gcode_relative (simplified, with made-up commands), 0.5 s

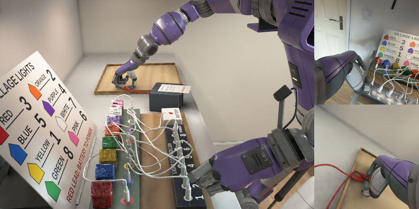R 548 -464 2, 0 0 -100, 98 -20 0, 12, tips 17 27 106, 18 64 107, 6 44 74, -10 40 66. L 361 326 129, 43 -58 -70, -83 -56 -4, 13, tips 18 -27 106, 18 -67 108, 6 -43 73, -10 -41 65. Base. Camera 463 772 465, -4 -92 -40, -100 5 -1

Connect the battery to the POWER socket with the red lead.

T1 G91 G1 X0.0 Y0.0 Z0.0 A0.0 B0.0 C0.0 S5.0
T1 M100 (thumb) 1.0 4.5 0.3
T1 M100 (index) -0.1 -3.0 0.5
T2 G91 G1 X0.0 Y0.0 Z0.0 A0.0 B0.0 C0.0 S12.8
T2 M100 (thumb) 0.1 -0.1 1.1
